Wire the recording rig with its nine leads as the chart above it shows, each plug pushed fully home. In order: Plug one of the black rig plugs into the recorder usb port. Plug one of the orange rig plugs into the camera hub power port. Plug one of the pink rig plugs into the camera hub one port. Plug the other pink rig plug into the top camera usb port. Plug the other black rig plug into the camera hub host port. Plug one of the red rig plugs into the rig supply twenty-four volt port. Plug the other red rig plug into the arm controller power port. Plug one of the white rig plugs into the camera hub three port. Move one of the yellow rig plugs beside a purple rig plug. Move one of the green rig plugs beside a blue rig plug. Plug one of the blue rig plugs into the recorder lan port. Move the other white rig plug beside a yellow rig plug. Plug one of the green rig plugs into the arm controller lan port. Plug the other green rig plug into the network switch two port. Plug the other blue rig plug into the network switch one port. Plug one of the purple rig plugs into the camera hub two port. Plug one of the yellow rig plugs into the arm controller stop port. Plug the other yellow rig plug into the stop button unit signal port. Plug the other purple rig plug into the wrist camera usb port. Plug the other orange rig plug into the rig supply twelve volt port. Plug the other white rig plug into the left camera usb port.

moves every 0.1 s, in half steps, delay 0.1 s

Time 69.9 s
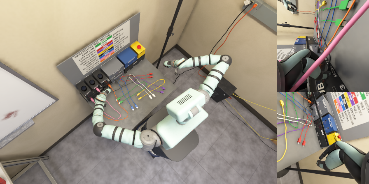C568 R575778426514595527410501544002t513528603i514549604m505537562e660703396 L442808377462580546426503433012t513478604i513443605m506464561e451734282

R426570503516550490500 L527458444480494482500
R426570503516552490500 L531458428472492476500
R432568503516552488500 L527454418470490472500
R438562501514550488500e334544506 L521448416472490472500
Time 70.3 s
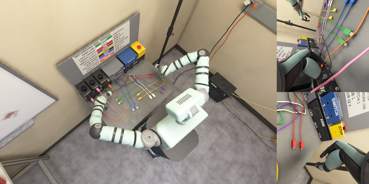C568 R559795428535590527437501578010t512523605i513555606m505537562e617711412 L449799361473592528431502428012t513478604i513443605m505463562e451713276

R444554501512550486500 L509440418478492478500
R450546503512548486500 L495434420482494482500e511450442
R460536500508540488500 L487430422484496484500e509470434
R472526500504530490500 L483428424486496486500e511480428
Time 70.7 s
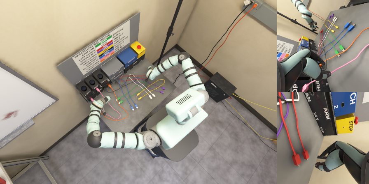C568 R549805429551584519465500594010t512523605i513555606m505537562e594718409 L449788345484597516435502424012t513478604i513443605m505463562e453703266

R486514498502518494500 L485426424486496486500e511496424
R498504498 L487428422486496488500e513504426
L489430420488496488500e519496434
L493434424488496488500
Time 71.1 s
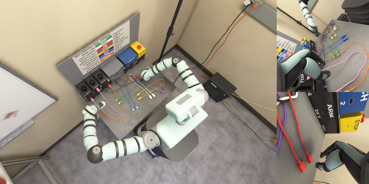C568 R546808428556582514476500597010t512523605i513555606m505537562e585723406 L446772328493599507437501422012t513478604i513443605m505463562e456701248

L497444434490496490500
L501458448492498490500
L502476470
L502490492496500498500
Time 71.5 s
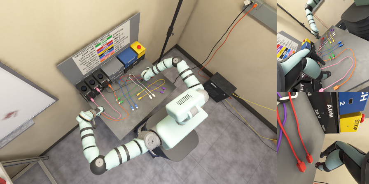C568 R546808428556582514475500597010t512523605i513555606m505537562e585723406 L445762315500600501439501421012t513478604i513443605m505463562e461702235

hold
hold
hold
hold
R504496498
